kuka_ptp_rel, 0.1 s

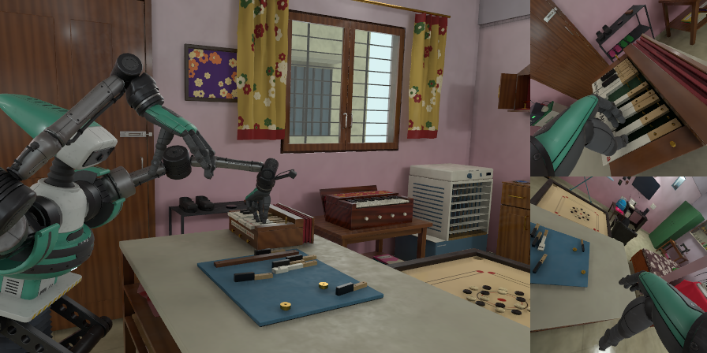R joints 142 56 -75 98 -88 105 -138, 482 -241 358, 0 0 -100, 100 0 0, 96, tips 15 -12 123, 21 106 124, 4 106 125, -13 107 122, -28 104 102. L joints 132 35 -132 53 95 -105 126, 616 435 98, 5 -4 -100, 49 -87 6, 20, tips 14 -29 125, 24 -64 124, 6 -64 124, -10 -42 59, -21 -40 54. Torso joints 146. Base. Camera 694 -1095 466, -4 99 -13, 100 5 2

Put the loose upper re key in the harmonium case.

R: PTP_REL {A1 -0.03, A2 0.10, A3 0.00, A4 0.01, A5 0.01, A6 -0.03, A7 -0.07}
L: PTP_REL {A1 0.63, A2 -0.19, A3 0.29, A4 -0.39, A5 -0.17, A6 -0.89, A7 -0.53}
L: GRIP(22.7)
L: SET_middle({middle_x -0.1, middle_y -0.9, middle_z 1.0})
SET_base({forward 0.0, left 0.1, turn_left 0.05})
